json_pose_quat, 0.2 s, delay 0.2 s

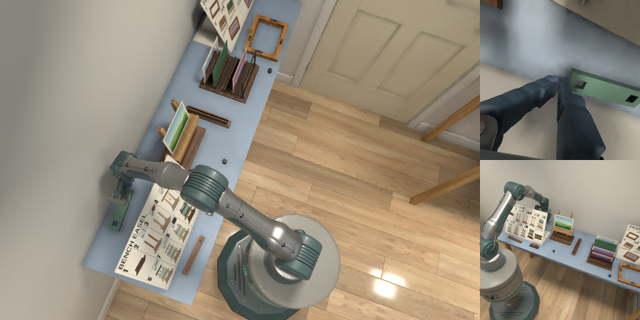R 627 -331 50, 13 -5 -99, 29 96 0, 4. Base. Camera 336 101 1525, -10 -33 -94, -99 5 9
{"arm": {"position": [0.627, -0.331, 0.050], "rotation": [0.069, 0.148, 0.986, -0.013], "gripper": 0.004}, "base": [0.000, 0.000, 0.000]}

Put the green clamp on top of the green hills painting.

{"arm": {"position": [0.627, -0.330, 0.021], "rotation": [0.071, 0.148, 0.986, -0.014], "gripper": 0.007}}
